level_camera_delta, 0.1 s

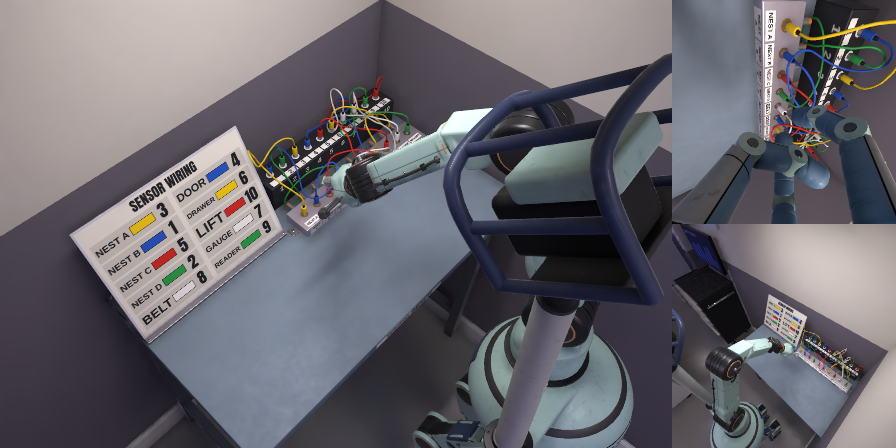R 19 1054 886, -19 79 58, -23 -61 76, 26, tips 0 28 103, 15 8 147, -15 9 146. Base. Camera 1240, 0 80 60, 100 0 0

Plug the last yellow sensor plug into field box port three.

R536498462491499495499i500500500m500500500
